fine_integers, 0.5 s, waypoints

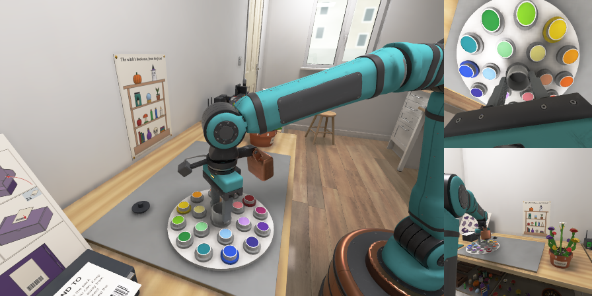R 622 466 56, 0 0 -100, 88 -48 0, 44. Camera 414 820 417, 46 -78 -42, -86 -52 2
62174,46645,5627,-27032,-16002,23,4438

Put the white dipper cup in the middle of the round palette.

62208,46674,5404,-26965,-16120,37,5440
